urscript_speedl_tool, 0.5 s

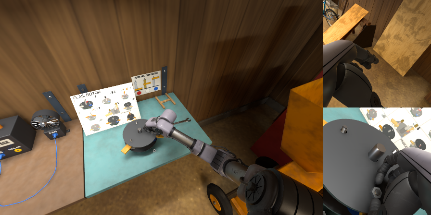R -61 732 503, 2 100 0, -86 1 52, 13, tips 15 26 108, 23 66 109, 5 44 73, -11 40 66, -27 38 59. L -563 333 -273, -82 57 3, 3 0 100, 96, tips 15 12 123, 26 -105 124, 5 -106 125, -16 -106 122, -40 -102 103. Base. Head -58 45. Camera 854, 0 71 71, 100 0 0

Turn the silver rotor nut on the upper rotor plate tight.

speedl(in_tool([0.004, 0.002, 0.000, 0.01, 0.00, -2.13]), a=5) # right
rq_move(221) # right
set_thumb([0.000, 0.003, 0.000]) # right
set_index([-0.001, -0.002, 0.000]) # right
set_middle([0.000, 0.000, 0.002]) # right
set_ring([0.000, 0.000, 0.000]) # right
set_little([0.000, 0.000, 0.000]) # right
speedl(in_tool([0.000, 0.000, 0.000, 0.00, 0.00, 0.00]), a=5) # left
rq_move(0) # left
set_thumb([0.000, 0.000, 0.000]) # left
set_index([0.000, 0.000, 0.000]) # left
set_middle([0.000, 0.000, 0.000]) # left
set_ring([0.000, 0.000, 0.000]) # left
set_little([0.000, 0.000, 0.000]) # left
set_base([0.000, 0.000, 0.000])
set_head([0.00, 0.00])
